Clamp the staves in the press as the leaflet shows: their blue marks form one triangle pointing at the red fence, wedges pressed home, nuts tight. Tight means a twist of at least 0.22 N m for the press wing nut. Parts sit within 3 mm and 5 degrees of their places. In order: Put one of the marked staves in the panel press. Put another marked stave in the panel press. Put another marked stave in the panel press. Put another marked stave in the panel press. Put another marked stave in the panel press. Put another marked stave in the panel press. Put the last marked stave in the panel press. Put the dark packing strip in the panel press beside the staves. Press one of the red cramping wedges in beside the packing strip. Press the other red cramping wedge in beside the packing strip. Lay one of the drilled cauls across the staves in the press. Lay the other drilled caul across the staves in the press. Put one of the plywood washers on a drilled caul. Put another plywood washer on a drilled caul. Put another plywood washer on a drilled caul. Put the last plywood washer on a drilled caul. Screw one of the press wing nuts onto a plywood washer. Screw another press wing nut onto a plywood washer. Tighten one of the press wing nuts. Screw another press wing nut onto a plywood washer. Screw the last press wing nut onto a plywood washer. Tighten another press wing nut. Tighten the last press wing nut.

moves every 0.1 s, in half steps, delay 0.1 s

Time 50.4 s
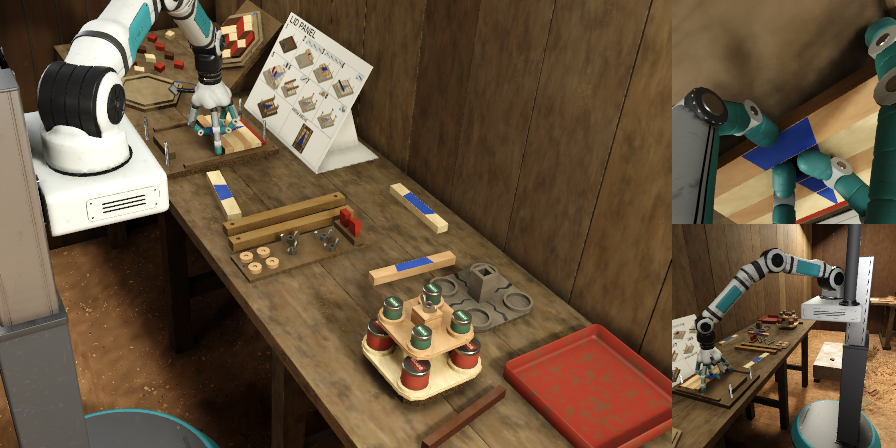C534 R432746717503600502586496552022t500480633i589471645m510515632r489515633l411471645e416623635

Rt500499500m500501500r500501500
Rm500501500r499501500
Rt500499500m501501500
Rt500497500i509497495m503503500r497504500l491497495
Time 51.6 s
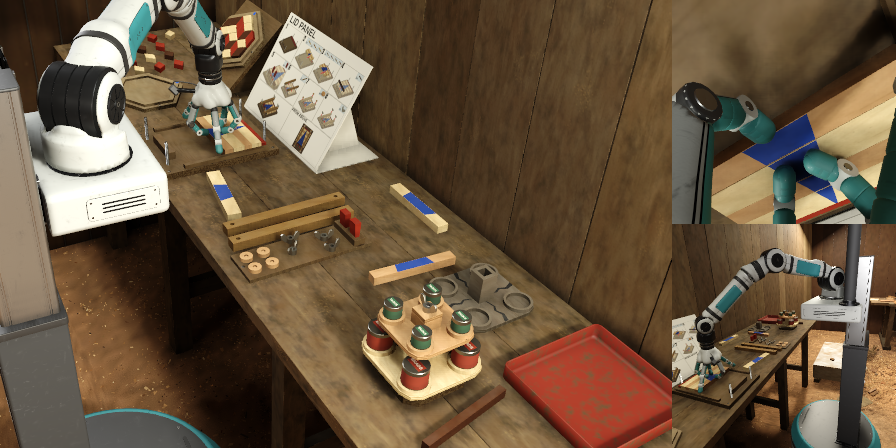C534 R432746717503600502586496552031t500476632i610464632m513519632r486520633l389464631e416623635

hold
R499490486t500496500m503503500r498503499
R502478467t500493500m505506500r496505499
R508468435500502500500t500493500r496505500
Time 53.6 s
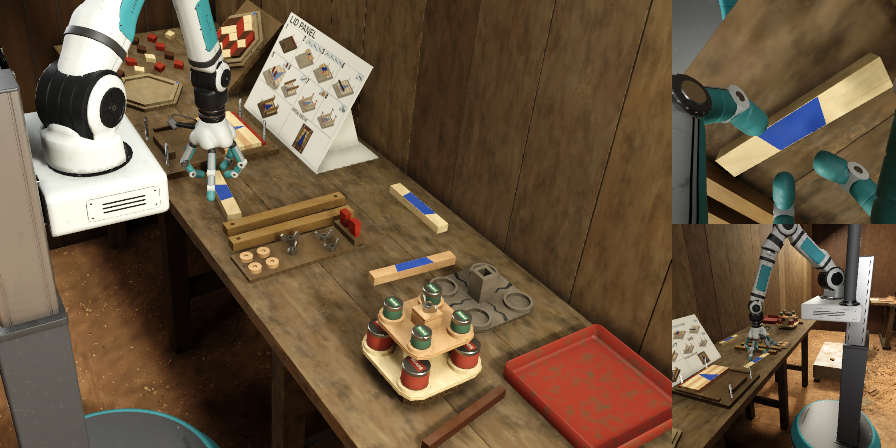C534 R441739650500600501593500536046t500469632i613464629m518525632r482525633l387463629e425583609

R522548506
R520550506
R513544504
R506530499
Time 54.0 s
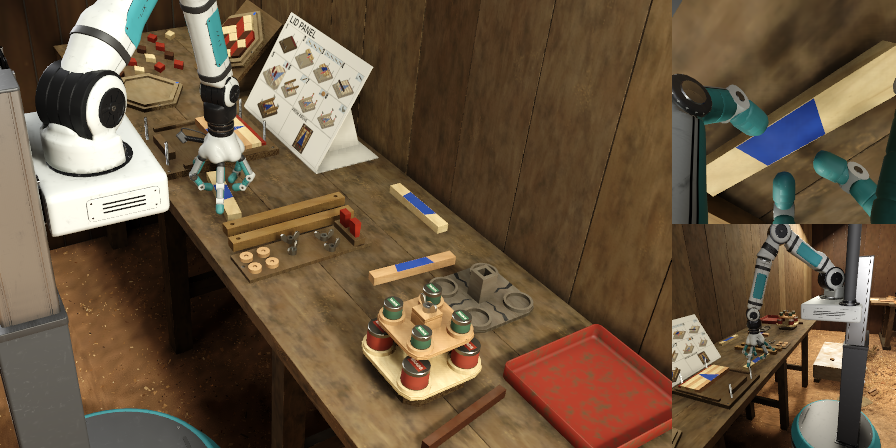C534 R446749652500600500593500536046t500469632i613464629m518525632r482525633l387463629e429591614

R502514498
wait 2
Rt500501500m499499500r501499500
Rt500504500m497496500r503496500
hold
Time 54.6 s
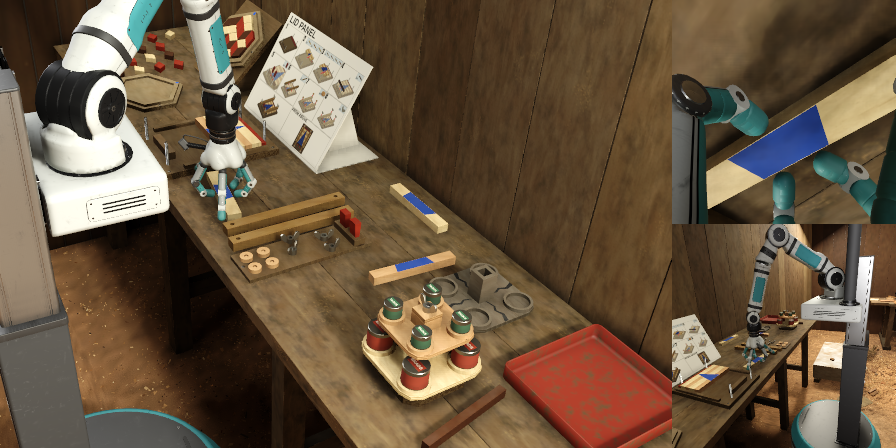C534 R446752652500600500593500536046t500469632i613464629m518525632r482525633l387463629e431595616

Rm497496500r503496500
Rt500503500m497496500r503496500
Rt500505500m497496500r503496500
Rt500505500m497496500r503496500
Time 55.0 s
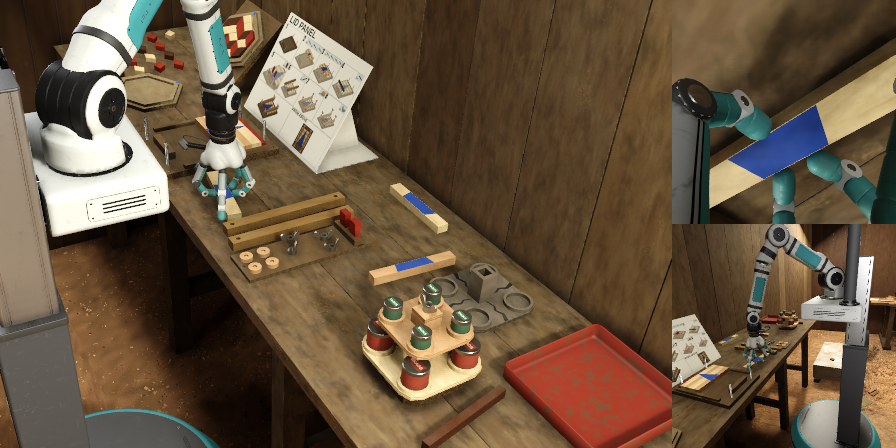C534 R446752652500600500593500536036t500473632i613464629m515521632r485521633l387463629e431595616

Rt500501499m500499499r501499499l501500500
Rt500503497i497501503m498497497r502497497l502501502
Rt500506495i494502505m497495495r503495495l505502505
R498494498i494502505r503494496l506502505
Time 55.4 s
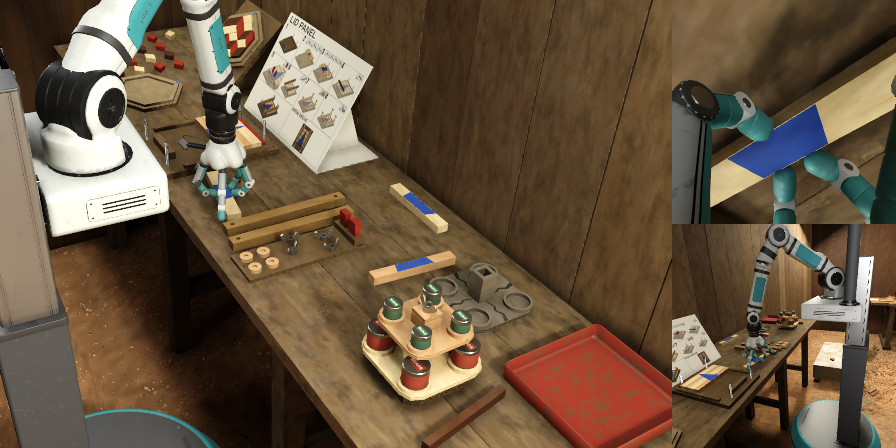C534 R446752652500600500593500536033t500474632i611464631m514520632r487520633l388464630e431595616

R496474503t500507497i494502505m497494497l506502505
R496452509i494502505l506502505
R488430531500498500500i494502505l506502505
R481418557500496500500t500507496i494502504l506502504
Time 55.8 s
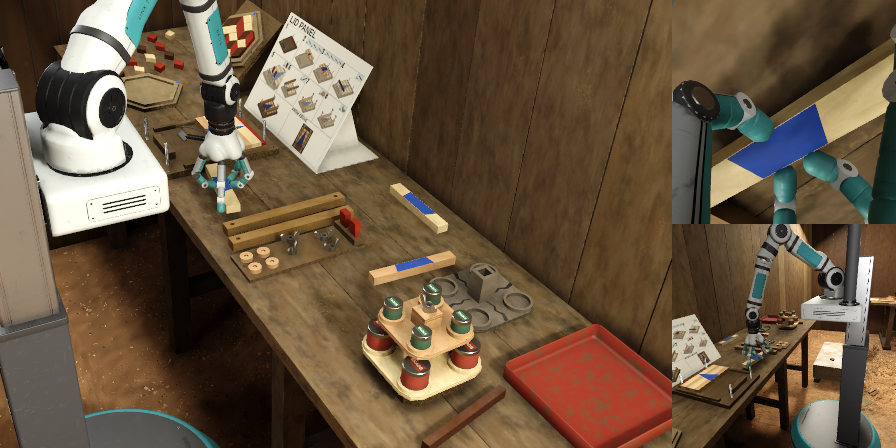C534 R445746653500600500593500537032t500475633i604466637m513519632r487519632l395466636e429591614

R471420583500494500500i495501503l506502504
R466434596500492500500
R462448607500490500500i496501503l505502503
R461458612500490500500i495502503r502493497l505502503
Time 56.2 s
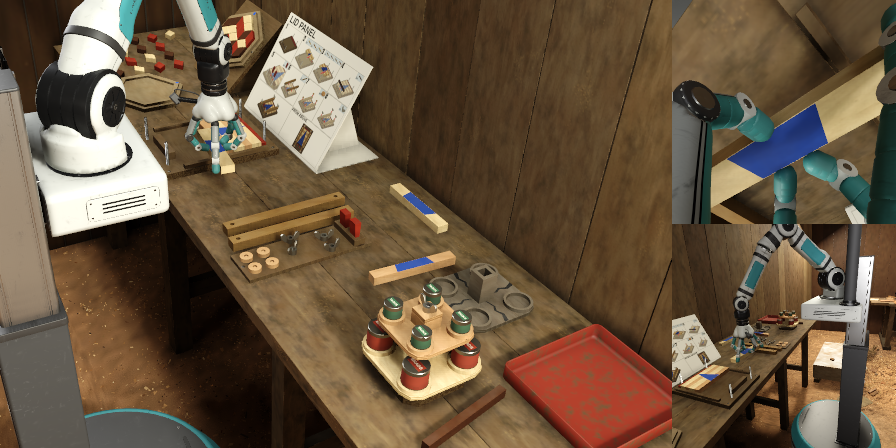C534 R439730672501600500591499541032t500475633i598468641m513519633r487520632l401468640e421586612

R461466614500490500500i497501502m498493496
R461472612500490502500i501500499l504501502
R460476608500490502500i500500499m499493496
R463480601502492500500
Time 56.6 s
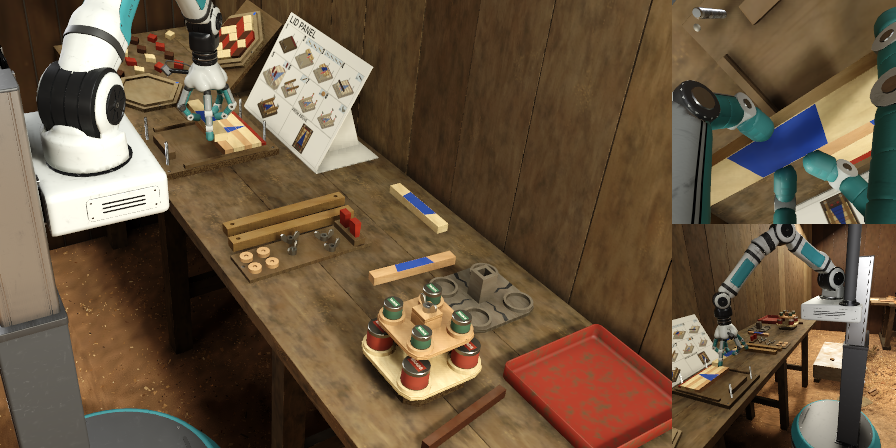C534 R431724697500600499588500548032t500474633i595469643m513519633r487519633l407470643e416593620

R471484579i497501501r501493496l503501501
R480488553502498500500i495502502
R492492524
hold
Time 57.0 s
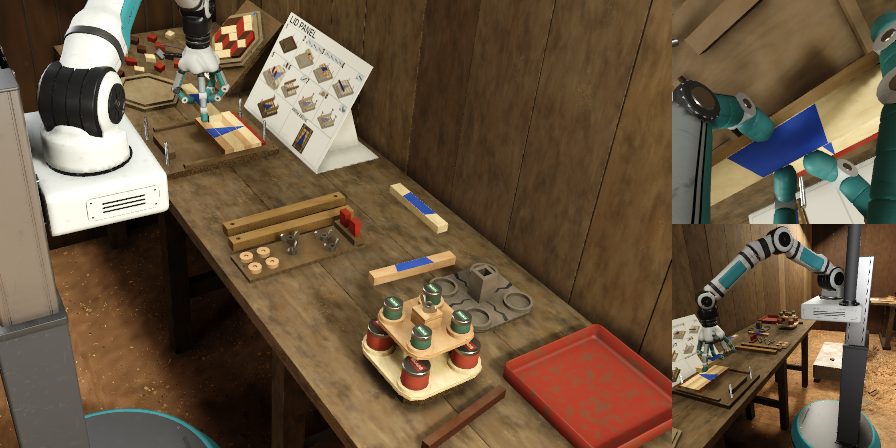C534 R425721713501600500586500551032t500474633i591470644m513519633r487519633l410471645e413603627

hold
hold
R498518498502500500500
R500540498503500495500
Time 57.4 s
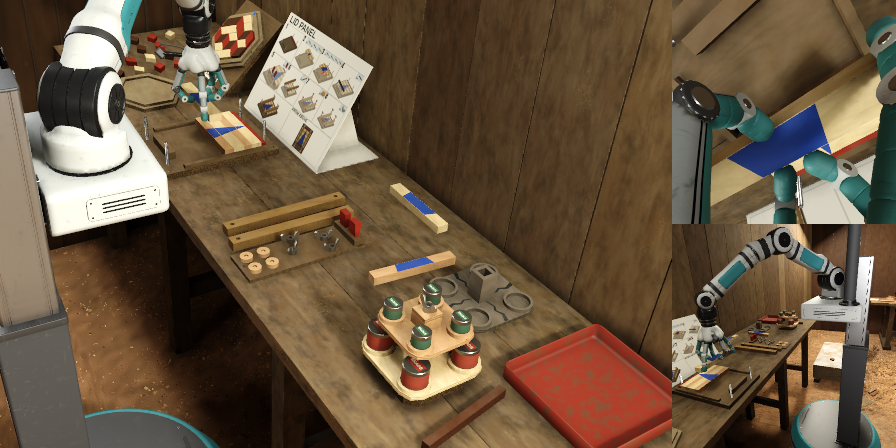C534 R425721713500600500586499551032t500474633i590471644m513519633r487519633l410471645e413603627

R500562498504500491500
R500572498506500491500
R500572498
R502562498
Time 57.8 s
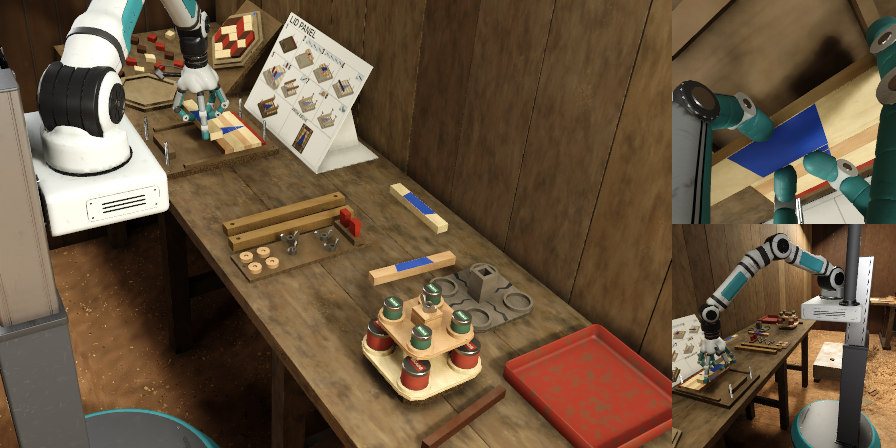C534 R425737713506600503586493551032t500474633i590471644m513519633r487519633l410471645e412611631

R502544498
R501528496i499500501m500493496r500493496l501500500
R502516500
R504512499
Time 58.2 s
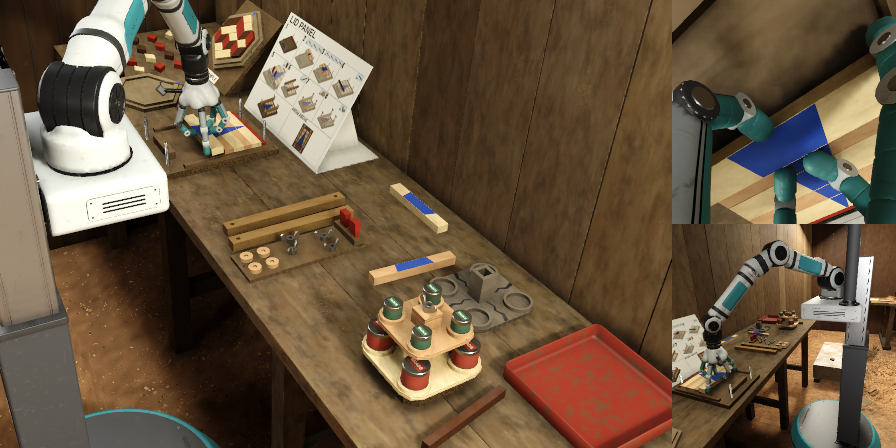C534 R426745713506600503586493550032t500474633i590471645m513519632r487519633l411471645e412616633

R504506499
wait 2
Rt500506497m500495498r500495498
Rt500502499m500498499r500498499
Rt500499500m500501500r500501500
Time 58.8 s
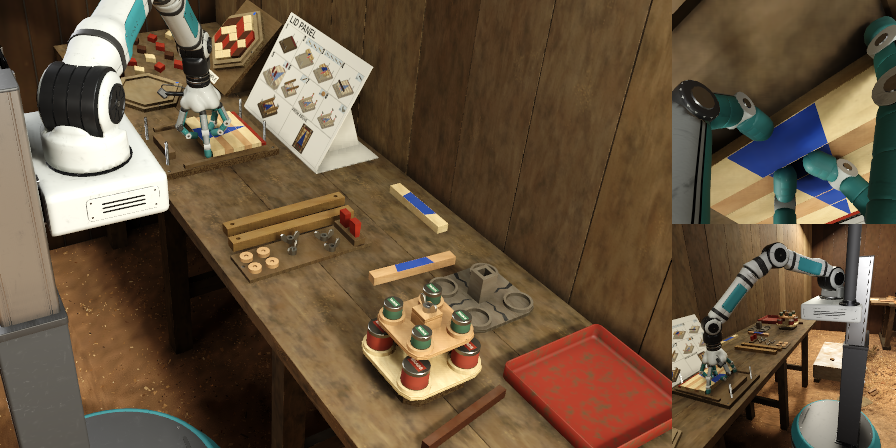C534 R426746714506600503586493551032t500474633i589471645m513519632r487519633l411471645e412618634

Rm501501500r499501500
Rt500499500
Rt500498500m501501500r499501500
Rt500497500i503499498m503503500r497503500l497499499
Rt500497500m503504500r497504500
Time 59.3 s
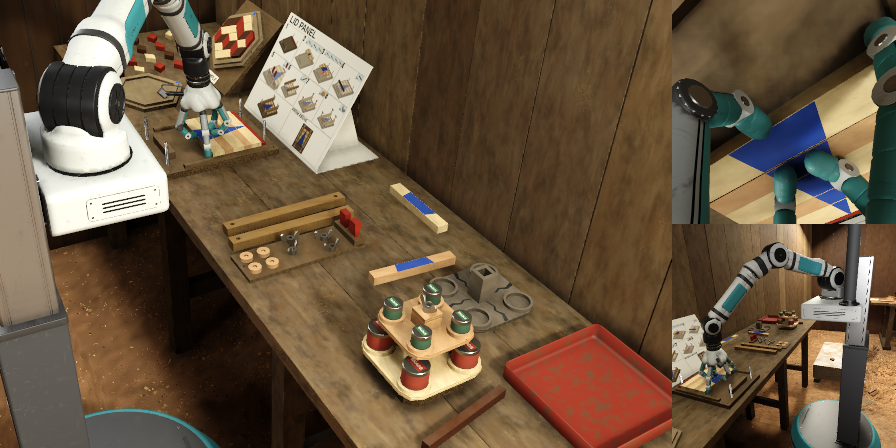C534 R426746714506600503586493550036t500471633i589471645m514521632r486520632l411471645e412618634

hold
Ri510497494r498502500l489497494
Rt500501500i512496493l487496492
Rl492498495
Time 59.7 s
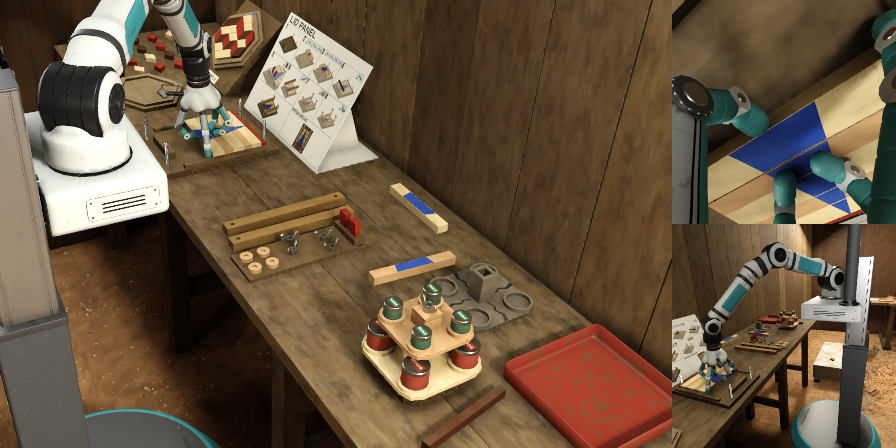C534 R426746714506600504586493550043t500470633i596469641m517524632r484523632l405469642e412618634

Ri508498495l489497492
Ri508498494l491497494
hold
R501494496i506498495l496498496
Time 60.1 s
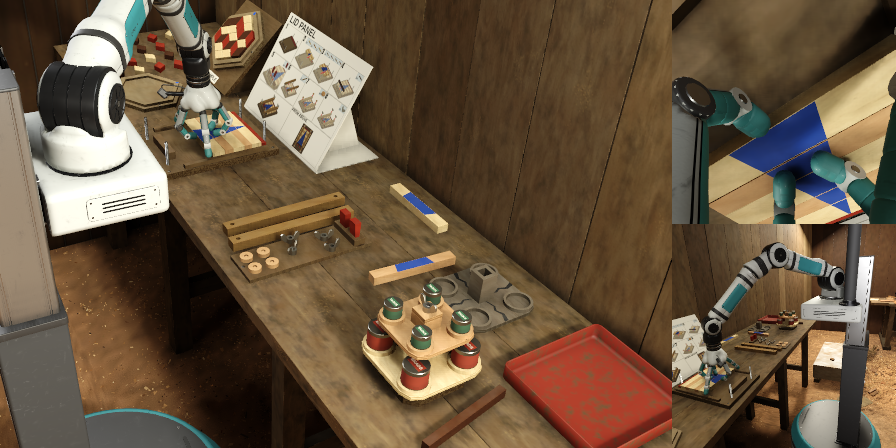C534 R426746714506600503586493550042t500471633i607465634m517524632r483524632l392465633e412618634

R511484486500498498500l497499497
R528472468500496500500i503499497
R552466445500490500500
R575470424500484500500
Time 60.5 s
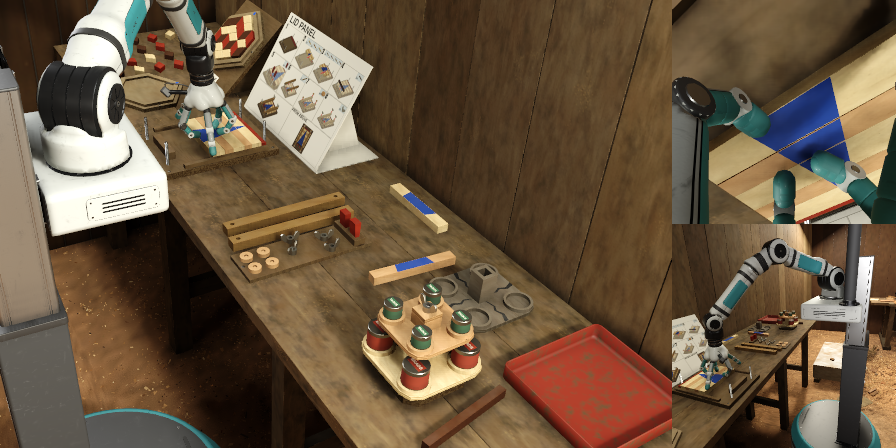C534 R431743709506600504585493552042t500471633i611464630m517524632r483524632l389464630e414614632

R587478414500478500500i501500499l499500499
R590482409498474500500
R590486409498472500500
R588488409498470500500
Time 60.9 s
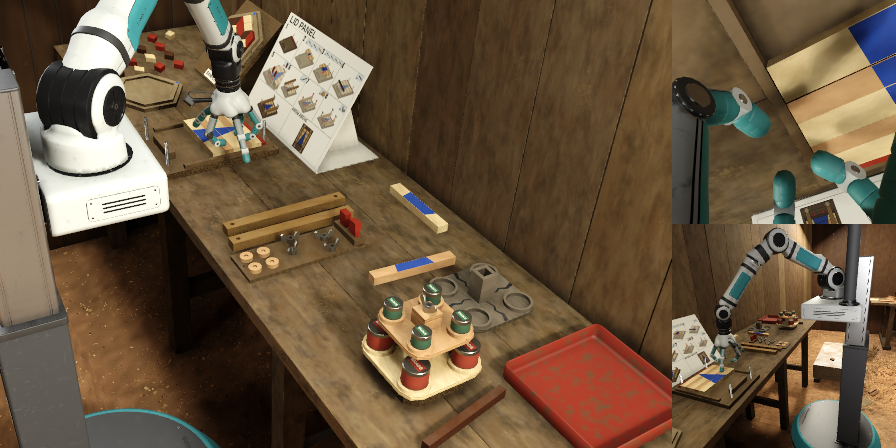C534 R452738689505600504573494568042t500471633i612464629m517524632r483524632l388464629e426599621

R588490409498468500500
R588490409498468500500
R589490411498466500500
R589492411498464500500
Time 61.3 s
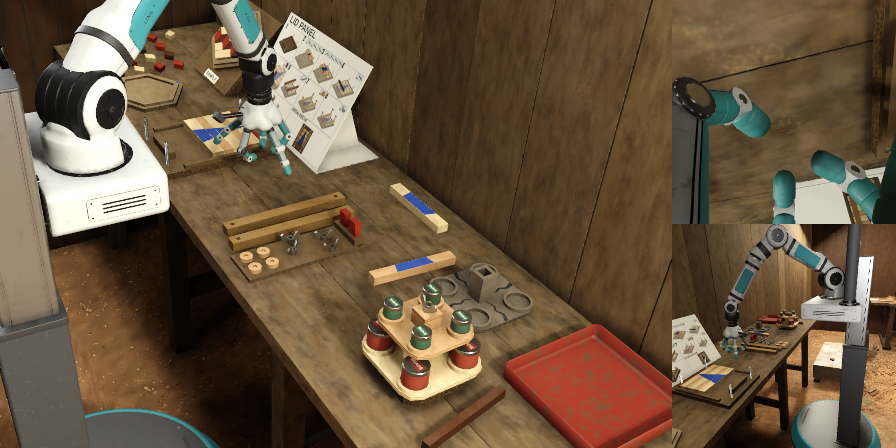C534 R469737672503600504557495582042t500471633i612464629m517524632r483524632l388464629e435595614

R589492411498464500500
R589490411498462500500
R587490412498462498500
R587492412498462498500
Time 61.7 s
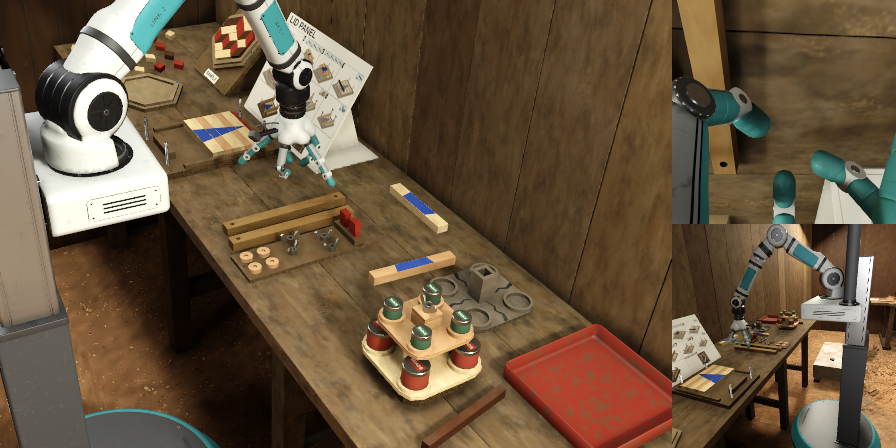C534 R490735651501600504529496596042t500471633i612464629m517524632r483524632l388464629e448591602

R587492412496462499500
R589492411496464499500
R589492411498464500500
R587492412498464500500
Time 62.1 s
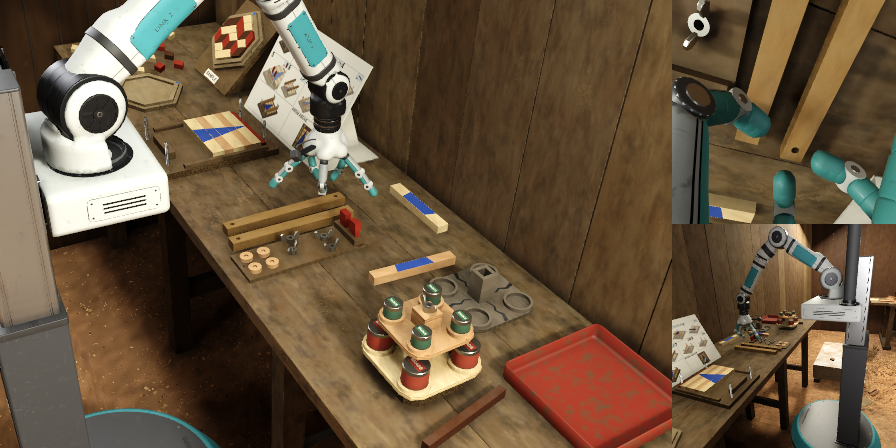C534 R507734635500600503505497600042t500471633i612464629m517524632r483524632l388464629e456591595

R588490409498466498500
R588490409498468498500
R588492409498470498500
R588496409498470498500
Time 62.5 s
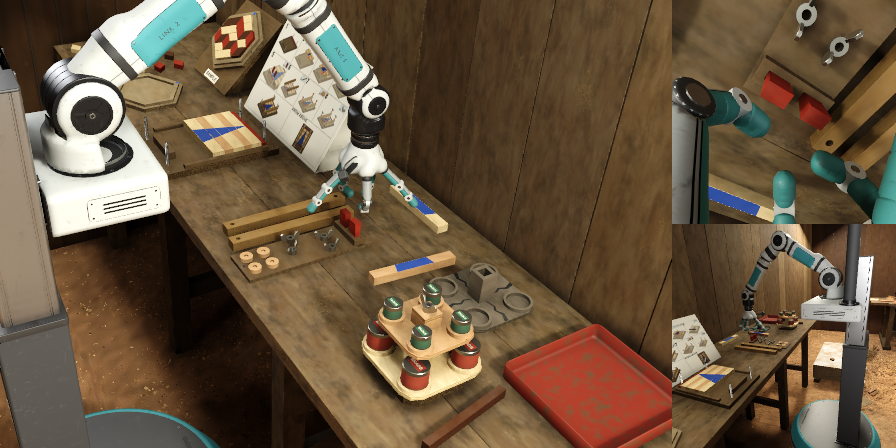C534 R526732615499600502480498598042t500471633i612464629m517524632r483524632l388464629e465594584

R592496409498472498500
R590500409500476498500
R578516411500482498500
R563530416498486498500
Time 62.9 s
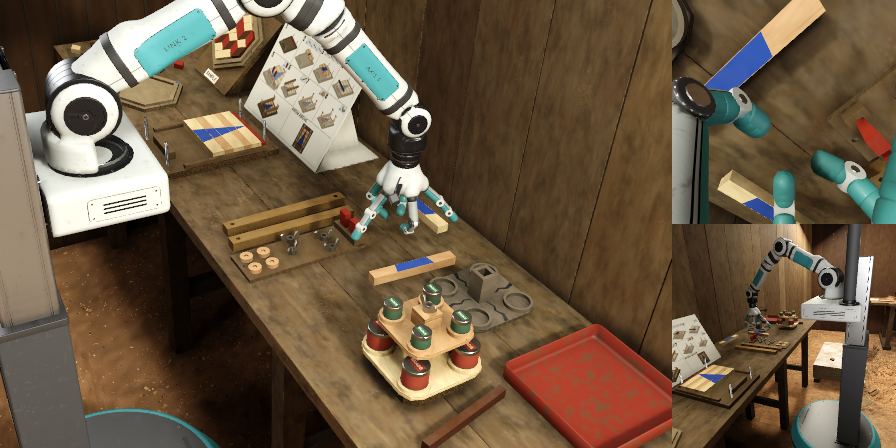C534 R548734594499600501460499592042t500471633i612464629m517524632r483524632l388464629e476602572

R546528432498492498500
R531518449
R513506473
R502500491
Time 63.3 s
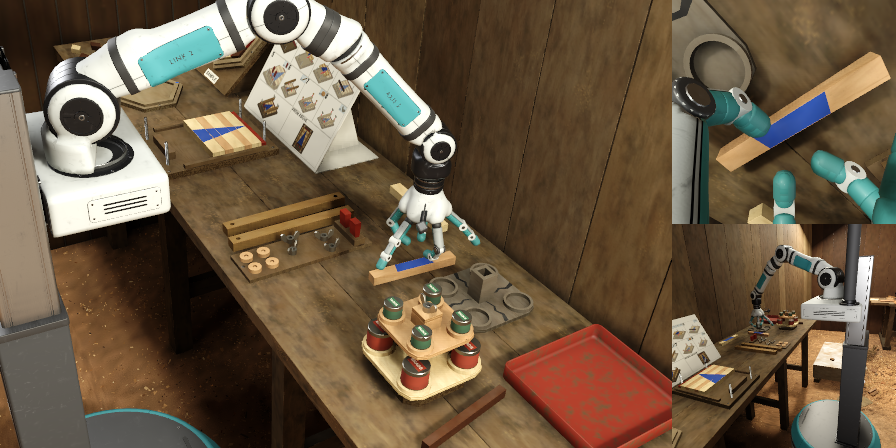C534 R555738582500600500457500590042t500471633i612464629m517524632r483524632l388464629e480608567

R498498500
hold
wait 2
R498498500
R498498502
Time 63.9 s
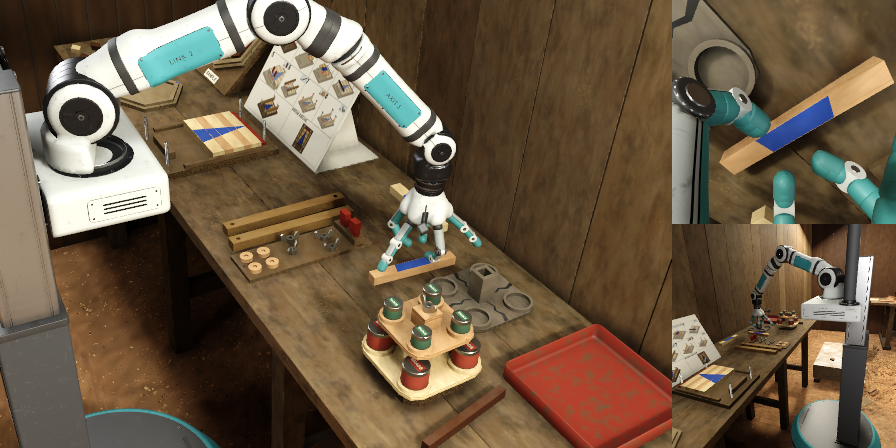C534 R555738583500600500457500590042t500471633i612464629m517524632r483524632l388464629e480608567

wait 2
R498498498
hold
R494508503t500501500
R490524512t500503498i499500501m499498499r501498499l501500501
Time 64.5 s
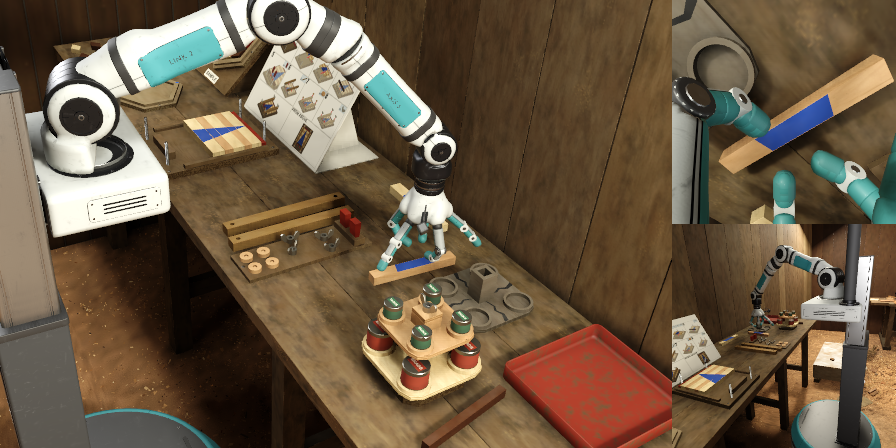C534 R555738583500600500457500590042t500471633i612464629m517524632r483524632l388464629e480608567

R487540519t500502500i500499500m500499500r500499500l499500500
R488550521t500501500
R491550514t500503499i498501502m498498499r502498499l503501503
R493538507t500501500i501500500m500500501r500500501l501500500
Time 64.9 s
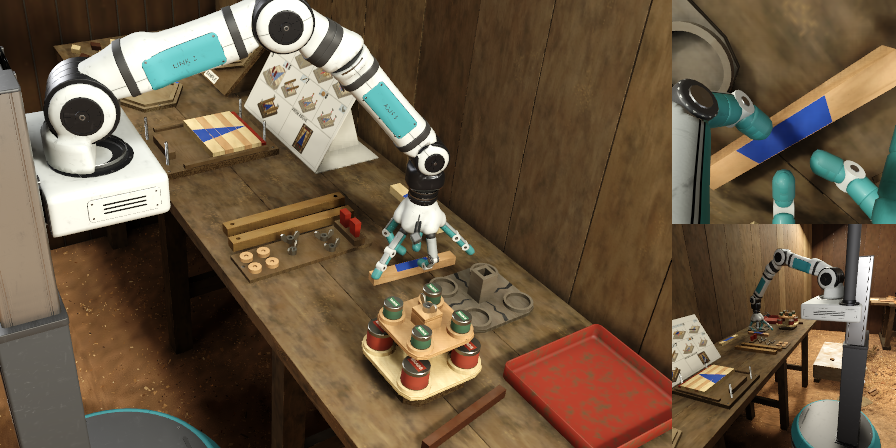C534 R553748587500600500457500590040t500473632i612463629m517523632r483523632l387463629e482613569

R498520502t500502499i499501501m499498499r501498499l502500501
R498508498t500499501i501500499m500500501r500500501l498499498
R498500498
hold
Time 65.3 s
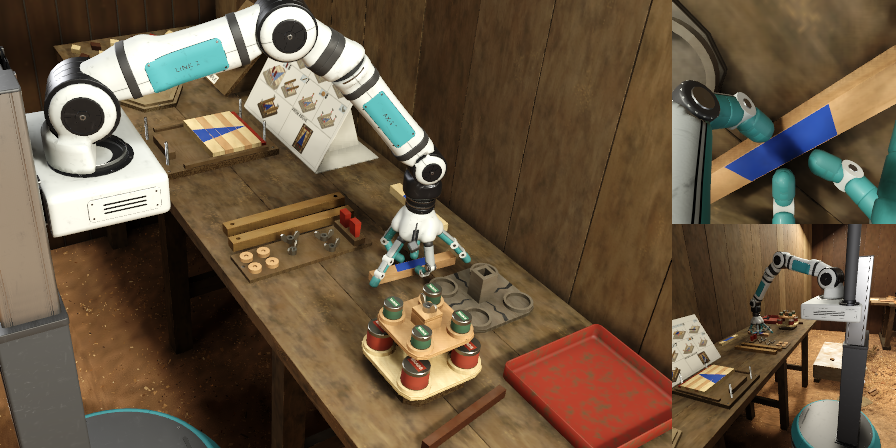C534 R553752588500600500457500590037t500474632i612464630m516522632r484522632l388463629e483617570

hold
Rt500503500m498497500r502497500
Rt500505500m497496500r503496500
Rm497496500r503496500
Rt500504500m497496500r503496500
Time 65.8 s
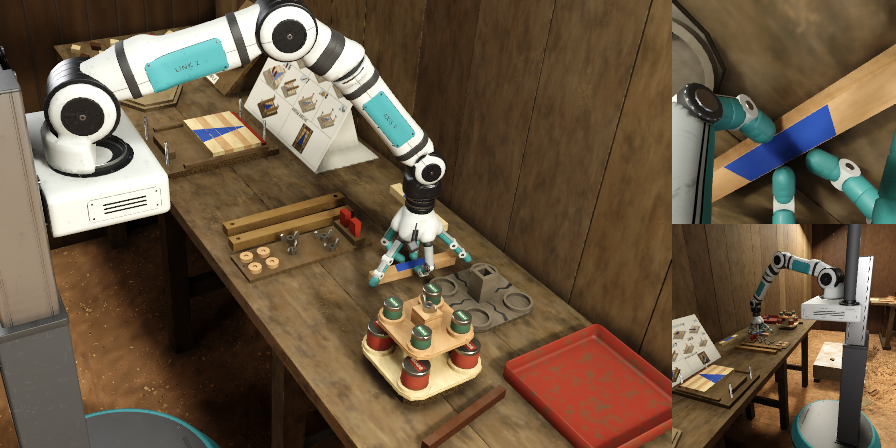C534 R553752588500600500457500590031t500477633i613464629m514519633r486519633l387463629e483617570

Rt500504500m497496500r503496500
Rt500499500m497495500r503496500
Rt500501498i500500501m499498498r501498498l501500501
Rt500504496i497501503m498497496r502497496l505502504
Rt500508495i494502505m498496496r502496496l506502505
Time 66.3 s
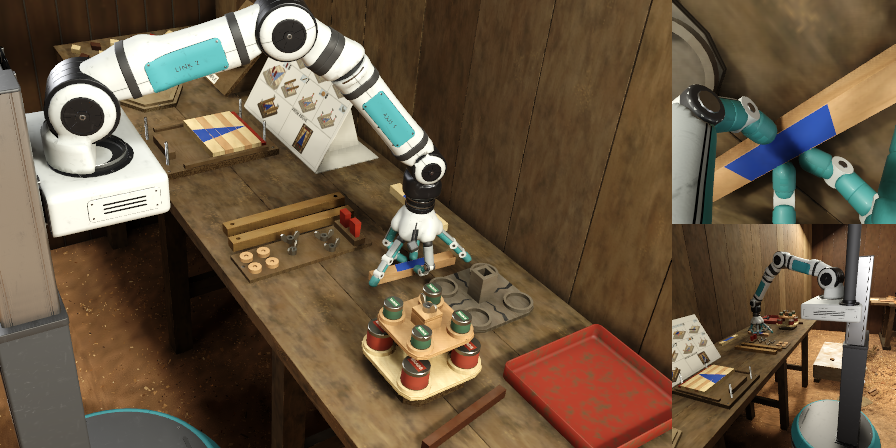C534 R553752588500600500457500590025t500478632i612464630m511516633r489516633l388464630e483617570

Ri494502505l506502505
R493490507i494502505m498495497r502495497l506502505
R484476523i494502505l506502505
R475452540i494502505m498494496l506502504
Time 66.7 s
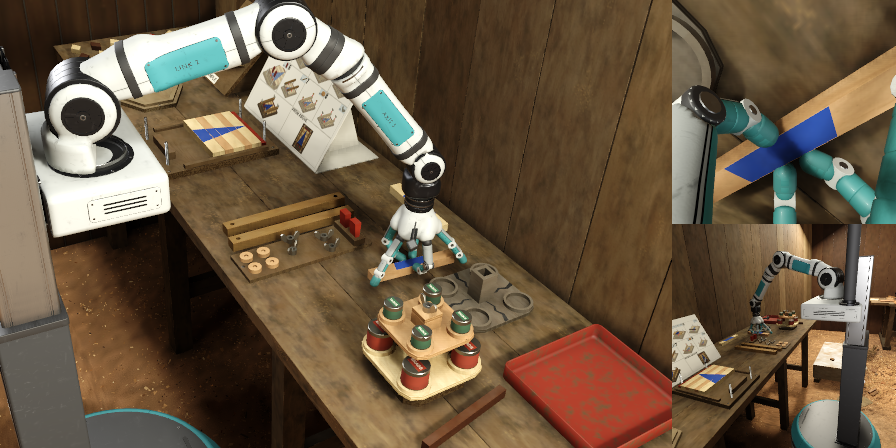C534 R551750590500600500457500590025t500480632i605466636m511517633r489517632l396466636e482615572

R467428551500504500500i494502504l506502504
R453418562500510500500i494502504r502494496l506502504
R433426566500516502500i493502504l507502504
R416444571500522502500t500506497i493502504l507502504
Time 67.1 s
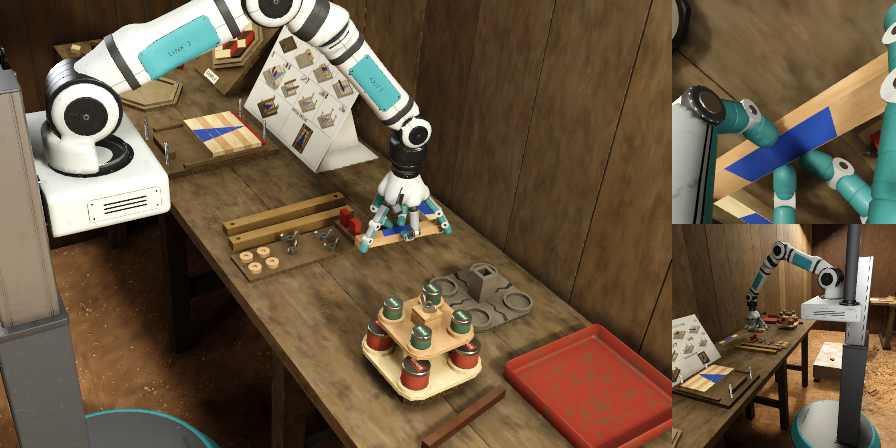C534 R541735603500600500463500593025t500480632i598468641m511517633r489517632l403468641e473601577

R408462579500526500500i494502504l507502504
R402476582500528500500i495502503l506502503
R402484582502530502500
R402486582502532502500i499500500r501494496
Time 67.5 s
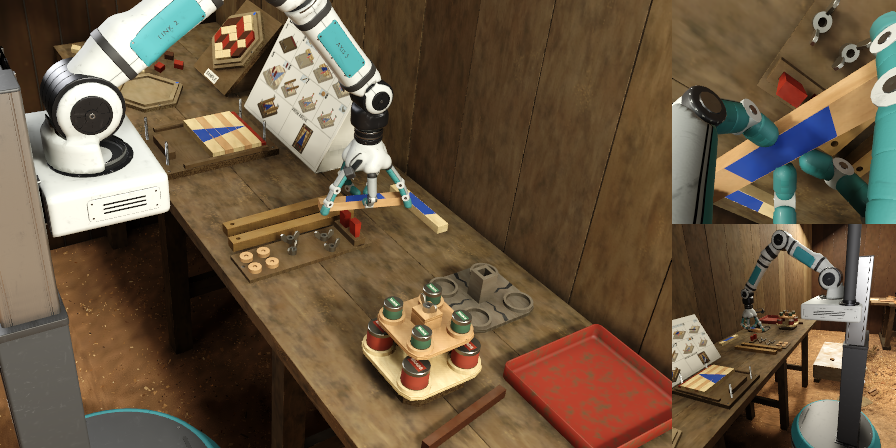C534 R523729618501600500481501598025t500480632i592470644m511517633r489517632l410471645e464592583

R402488582500532502500
R404490582500534502500i499500500m499494496
R404492580500536502500
R406490580502538500500
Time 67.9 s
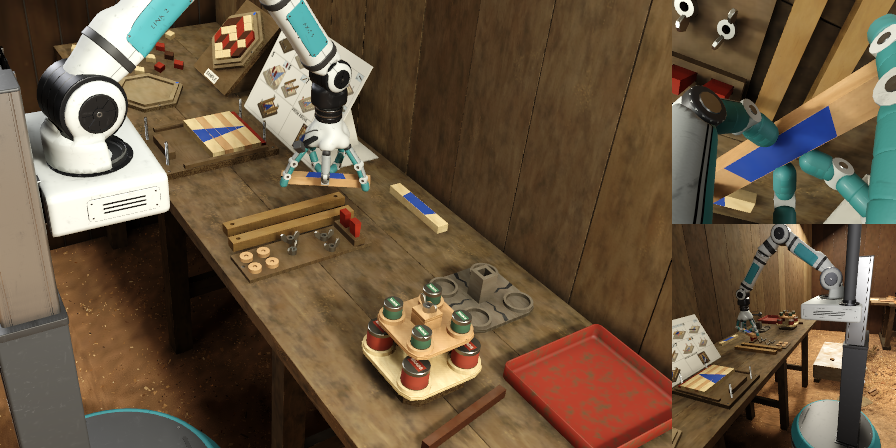C534 R503727636500600500506500600025t500479632i590471645m511517632r489517632l411471645e453587592

R404490580502538500500
R404490580502538502500
R406490580500538502500
R406490580500538502500
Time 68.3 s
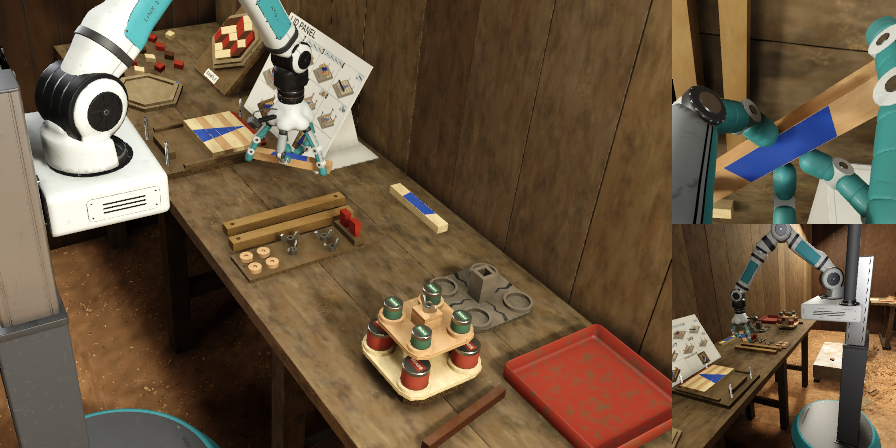C534 R479726657501600500537500593024t500479632i590471645m511517632r489517632l411471645e440585603

R404492582502538502500
R404490580502536500500i499500500m499493496
R404490580500536500500r500493496
R404490582500534502500
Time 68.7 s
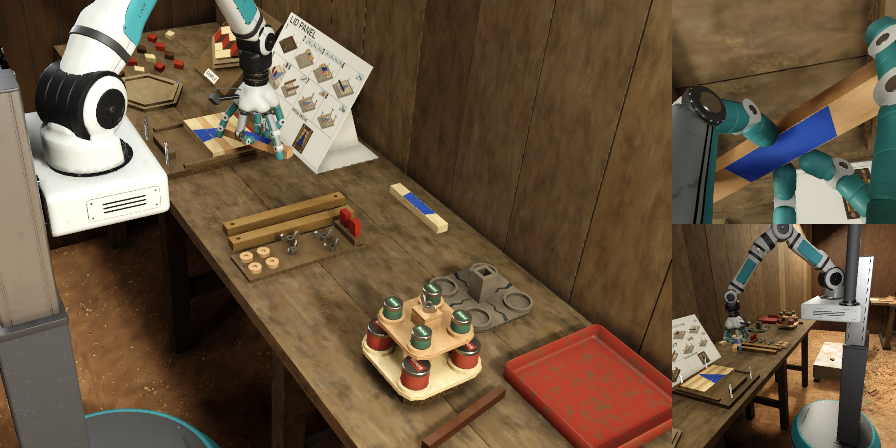C534 R461724672501600500558500582024t500479632i589471645m511517632r489517632l411471645e432586609

R404492582502532502500
R404490582502532502500
R402490582502530502500
R404490580500526500500
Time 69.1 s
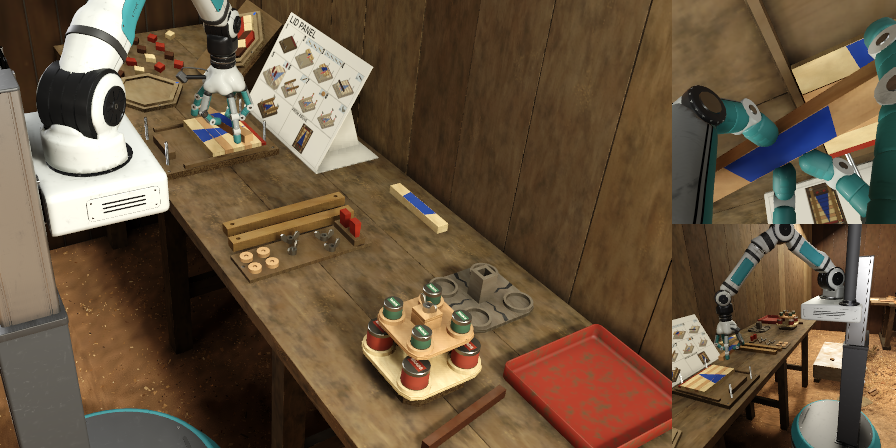C534 R440723691500600500576500565024t500479632i589471645m511516632r489516632l411471645e421591617

R405490578500522500500
R419490567502518502500m500493496r500493497
R440492548502512502500
R465494529
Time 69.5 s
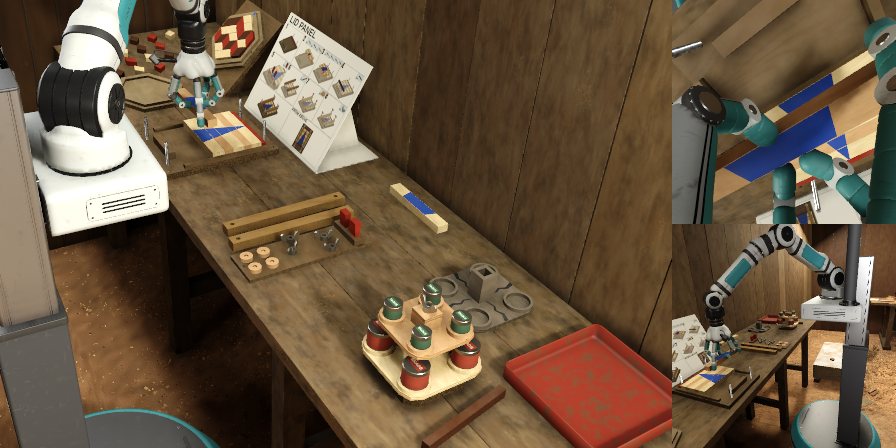C534 R420721708500600500585500552024t500479632i589471645m511516632r489516632l411471645e410599625

R484496511500502500500
R496496501
hold
hold
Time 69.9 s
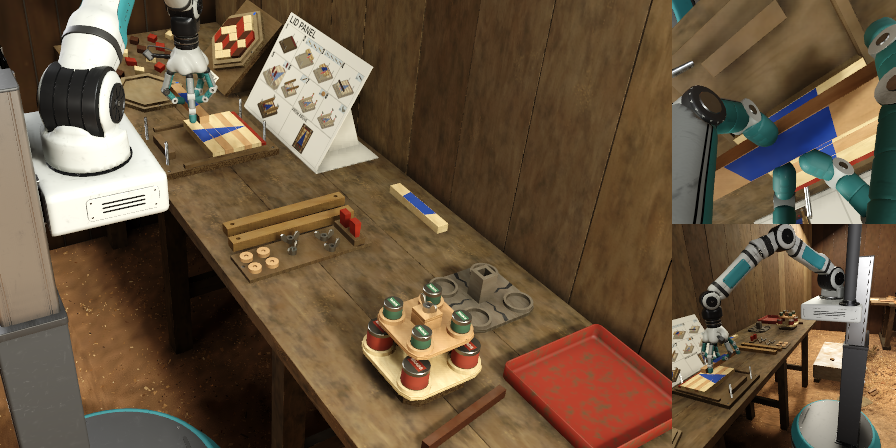C534 R418721710500600500586500551024t500479632i589471645m511516632r489516633l411471645e409600626

hold
Rm501493497r499493497
R501496496
hold
hold
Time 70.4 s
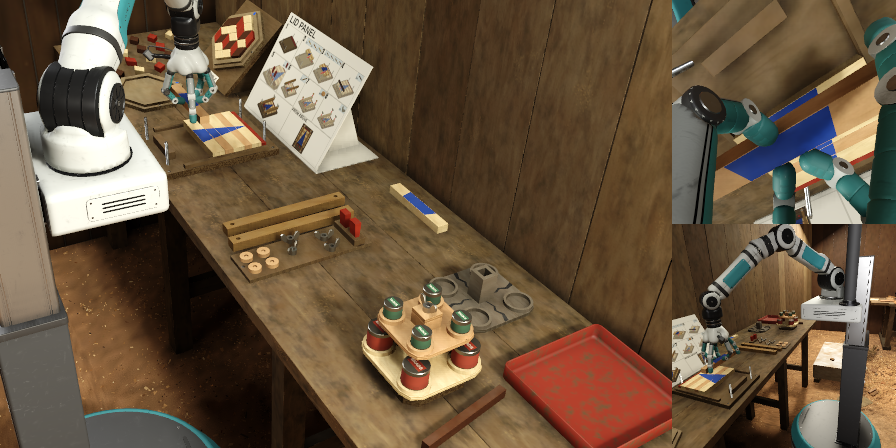C534 R419721709500600500586500551025t500479632i589471645m512516632r488516633l411471645e410600626

R499498496
hold
R499500496
R500516498502500500500
R500538498502500498500
R500562498503500495500
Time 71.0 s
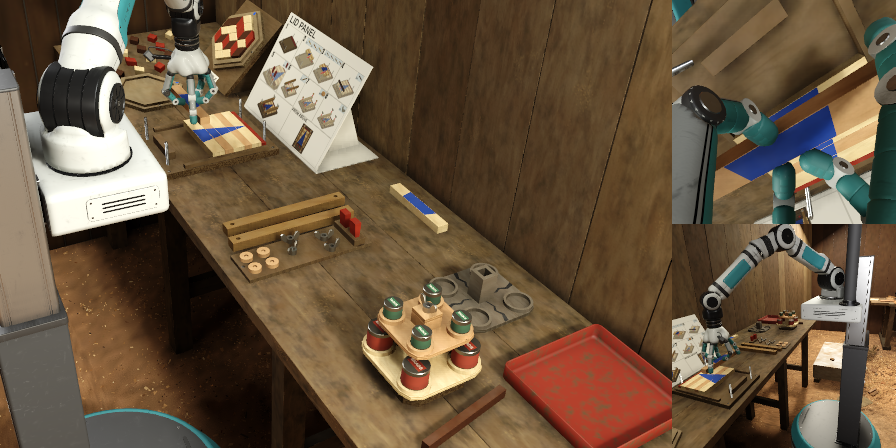C534 R419723709500600500586500551025t500479633i589471645m512516633r488516633l411471645e410601626

R500574498503500495500
R500574498
R500562500
R500542498
